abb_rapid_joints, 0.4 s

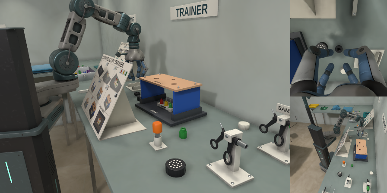R joints 55 6 19 100 0 61 -36, 341 -474 119, 0 0 -100, 90 -43 0, 48, tips 0 -34 157, 34 0 156, 0 33 156, -34 0 156. Torso joints 591. Base. Camera -896 -432 390, 95 -7 -30, -9 -100 -5
MoveAbsJ [54.7,6.4,19.0,100.4,0.3,60.7,-35.6], vmax, fine, tool0;
g_MoveTo 48.1;
Set_thumb [0.0,-33.8,156.5];
Set_index [33.7,0.0,156.4];
Set_middle [0.0,33.3,156.3];
Set_ring [-33.6,0.0,156.4];
Set_torso [591.5];
Set_base [0.0,0.0,0.0];

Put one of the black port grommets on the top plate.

MoveAbsJ [54.6,6.6,21.0,101.7,0.2,57.5,-35.5], vmax, fine, tool0;
g_MoveTo 52.8;
Set_thumb [0.0,-35.5,157.0];
Set_index [36.1,0.0,156.8];
Set_middle [0.0,35.9,157.0];
Set_ring [-35.9,0.0,156.8];
Set_base [0.1,0.0,0.0];
